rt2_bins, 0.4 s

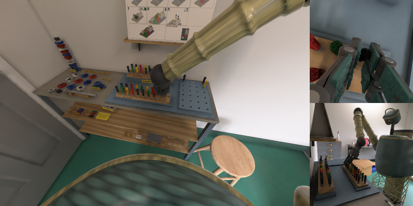R 603 92 72, 56 3 -83, 5 -100 0, 13. Base. Camera 126 20 486, 66 17 -73, 25 -97 0

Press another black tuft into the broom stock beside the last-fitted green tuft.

0 127 128 134 128 128 128 192 128 128 128
